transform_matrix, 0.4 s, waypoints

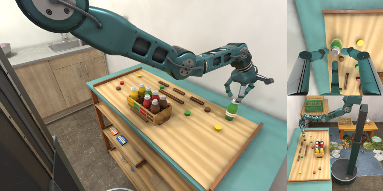R 722 23 151, 9 1 -100, -97 23 -9, 38, tips 0 -27 152, 24 14 152, -24 14 152. Base. Camera 102 -350 577, 30 77 -57, 92 -39 -4
matrix: -0.228 -0.970 0.090 0.722 -0.973 0.229 0.008 0.023 -0.028 -0.086 -0.996 0.151; gripper: 0.038; thumb: 0.000 -0.027 0.152; index: 0.024 0.014 0.152; middle: -0.024 0.014 0.152
base: 0.000 0.000 0.000

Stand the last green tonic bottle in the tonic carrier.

matrix: -0.227 -0.970 0.090 0.724 -0.973 0.229 0.008 0.024 -0.028 -0.086 -0.996 0.132; gripper: 0.028; thumb: 0.000 -0.022 0.152; index: 0.018 0.011 0.152; middle: -0.018 0.011 0.152
